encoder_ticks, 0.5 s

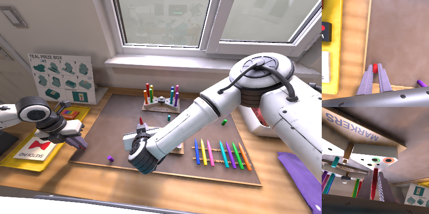R joints 96 -11 -122 110 -147 78 -57, 429 126 77, 74 26 -63, -33 94 0, 18. L joints 107 88 -126 123 80 -74 -129, 323 396 36, 0 0 -100, 25 -97 0, 15. Torso joints 319. Base. Camera 149 8 527, 68 6 -73, 9 -100 0
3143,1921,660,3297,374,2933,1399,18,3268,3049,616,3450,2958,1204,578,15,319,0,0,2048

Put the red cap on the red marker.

3184,1934,704,3356,415,2968,1396,19,3268,3049,616,3450,2957,1204,578,7,319,0,0,2048
